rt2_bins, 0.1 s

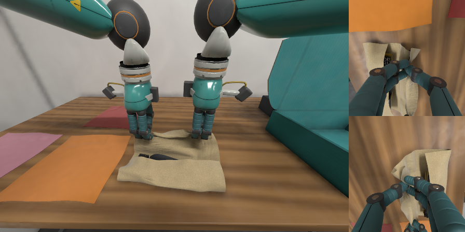R 449 -65 885, 11 0 -99, -98 17 -11, 0, tips 0 -6 146, 12 3 146, -12 5 147. L 463 78 873, 10 0 -100, 98 -16 10, 0, tips 0 5 146, 12 -4 147, -12 -5 147. Base. Head 0 28. Camera 199 0 1067, 88 0 -47, 0 -100 0

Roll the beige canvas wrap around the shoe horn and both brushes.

0 123 129 130 128 126 128 255 128 128 128 128 128 128 128 128 128 123 129 130 128 126 128 255 128 128 128 128 128 128 128 128 128 128 128 128 128 128
